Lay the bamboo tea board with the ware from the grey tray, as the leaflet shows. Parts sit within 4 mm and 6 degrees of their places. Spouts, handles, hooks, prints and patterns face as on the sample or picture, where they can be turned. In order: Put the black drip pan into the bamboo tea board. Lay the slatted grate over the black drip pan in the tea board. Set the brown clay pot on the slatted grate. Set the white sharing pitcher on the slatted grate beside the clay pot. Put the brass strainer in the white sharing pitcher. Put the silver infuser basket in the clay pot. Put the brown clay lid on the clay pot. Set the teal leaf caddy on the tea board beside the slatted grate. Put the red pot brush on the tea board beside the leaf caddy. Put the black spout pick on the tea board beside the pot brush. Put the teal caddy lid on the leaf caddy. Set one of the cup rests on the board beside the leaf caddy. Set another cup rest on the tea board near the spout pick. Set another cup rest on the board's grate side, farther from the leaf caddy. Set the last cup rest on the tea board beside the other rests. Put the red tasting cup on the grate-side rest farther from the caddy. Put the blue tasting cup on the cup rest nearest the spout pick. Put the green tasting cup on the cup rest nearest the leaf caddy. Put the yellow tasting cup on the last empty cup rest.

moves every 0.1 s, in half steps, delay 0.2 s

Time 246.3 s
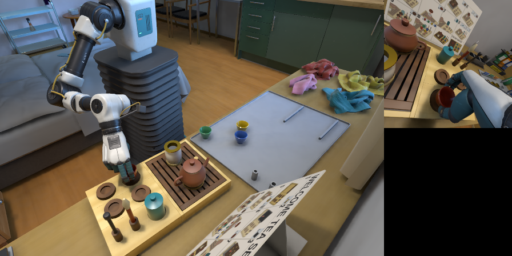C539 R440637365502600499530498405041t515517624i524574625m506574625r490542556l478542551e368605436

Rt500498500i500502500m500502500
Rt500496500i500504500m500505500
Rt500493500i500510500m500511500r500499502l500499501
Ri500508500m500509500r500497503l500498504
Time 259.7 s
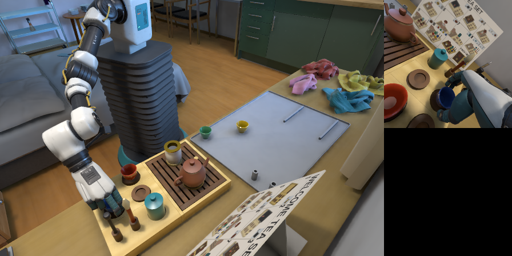C539 R434637337501600500574499433059t515510624i523584626m507584626r490540562l478539556e394583429

R525442539498484501500r500500502l501500501
R543446563500474500500r500500502l501500501
R558452578500466500500
R564464585502462499500
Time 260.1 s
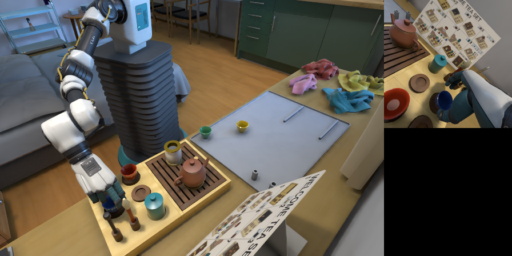C539 R437630340501600499577499436059t515510624i523584626m507584626r490540565l478540559e388582430

R566472586502460499500
R566478586502460499500
R566482586500462500500
R566486586500462500500
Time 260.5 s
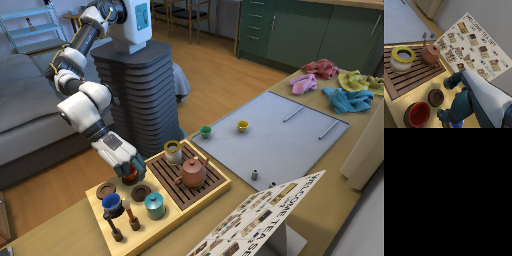C539 R449623355500600499590499457059t515510624i523584626m507584626r490540566l479539559e381580430

R566490584500462500500
R566492584502460499500
R566494586502460499500
R566496586500462500500
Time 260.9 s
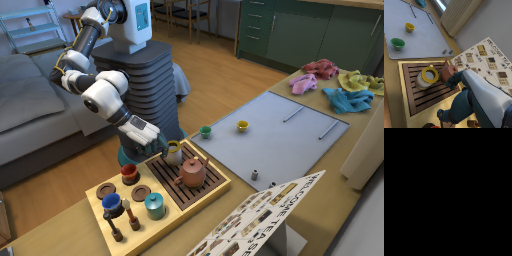C539 R463621372500600499599500483059t515510624i523584626m507584626r490540566l479539559e384584432

R566500584500462500500
R566502584500462500500
R565506582500462500500
R566510584500462500500
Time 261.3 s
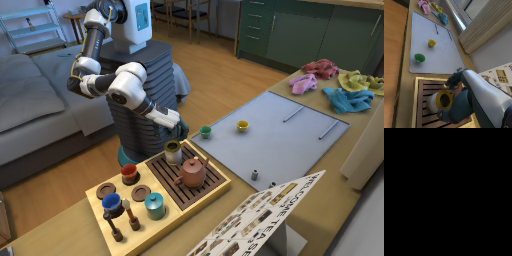C539 R476621389500600499599500510059t515510624i523584626m507584626r490540566l479539559e395593435

R566514586500460500500
R566520584500460500500
R565528582500462500500
R562540579500464500500
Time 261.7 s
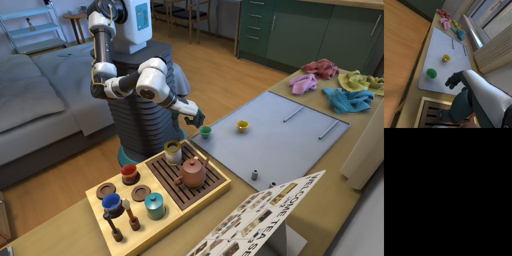C539 R490623405500600499593500537059t515510624i523584626m507584626r490540566l479539559e411601442

R556554570500468500500
R541556553500476500500
R523552533500486500500
R508534514
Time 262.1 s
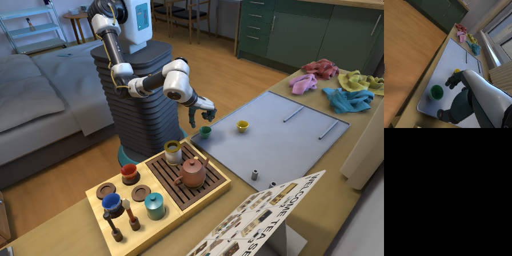C539 R502630419501600500582500557059t515510624i523584626m507584626r490540566l479539559e428607453

R501516504498498501500
hold
R501496502500500500500
hold
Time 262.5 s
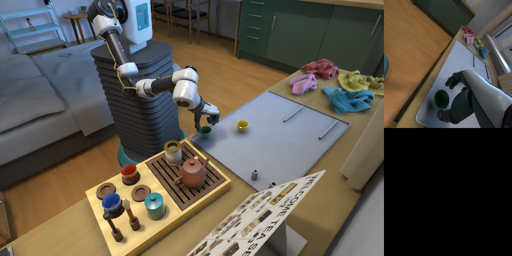C539 R506640425500600499576500564059t515510624i523584626m507584626r490540566l479539559e431609458

R498496501
R489492488
R478490473
R469492461
R468500459502500499500
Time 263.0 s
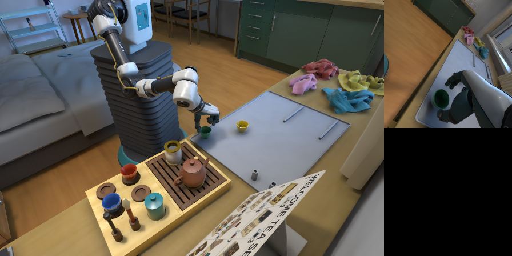C539 R506640424500600500576500564059t515510624i523584626m507584626r490540566l479539559e431608457

R477516469
R487532483
R495534497
R497526503m500501500
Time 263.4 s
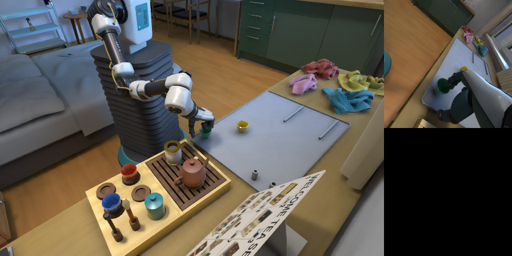C539 R500641416500600500576499564059t515510624i523584626m507584626r490540566l479539559e427606452

R499512502
R499502502
hold
hold
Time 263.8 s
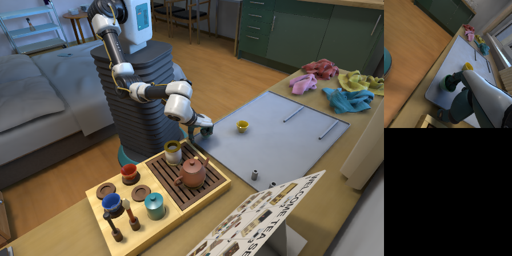C539 R499647415500600501576499565059t515510624i523584626m507584625r490540566l479539559e427606452

hold
hold
hold
R500496500
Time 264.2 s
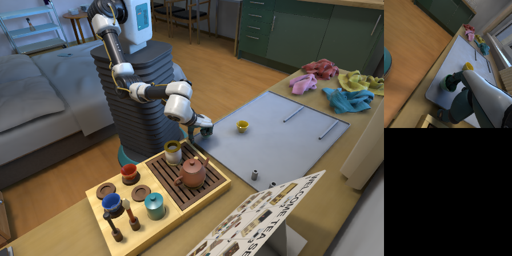C539 R499647415500600501576499564059t515510624i523584626m506584625r490540566l479539559e427606452

hold
hold
hold
R498496507
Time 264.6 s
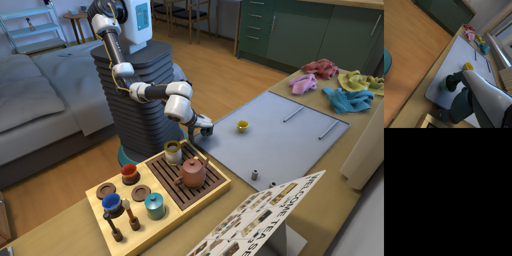C539 R499647415500600501576499564059t515510624i523584626m506584625r490540566l479539559e427606452

R497494511
R497492513
R497490513
R497488513
